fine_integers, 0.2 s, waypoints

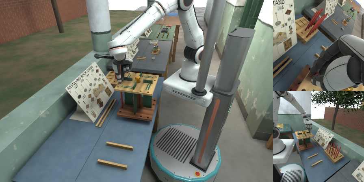R 367 399 292, 3 -1 -100, 58 -82 2, 0, tips 21 57 176, 34 77 178, 8 77 177, -14 60 80, -31 60 72. Base. Camera -312 1052 816, 54 -64 -55, -77 -63 -1
36740,39943,29181,29809,9471,361,0,2118,5686,17638,3362,7736,17831,836,7665,17741,-1445,6029,7975,-3118,5959,7222,0,0,0

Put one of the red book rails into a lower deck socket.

36752,39895,29823,29813,9470,359,52,2208,6567,17402,3222,7188,17643,831,7337,17605,-1475,6069,7937,-3047,5897,7198,8,-9,0
